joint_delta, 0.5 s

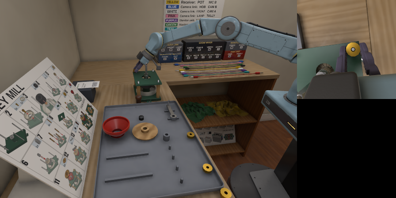R joints 19 69 8 42 9 45 -59, 856 -167 118, 60 17 -78, 28 -96 0, 26. Torso joints 582. Camera 710 713 451, 8 -86 -50, -100 -9 0

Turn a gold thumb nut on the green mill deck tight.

R467479444545521426630490
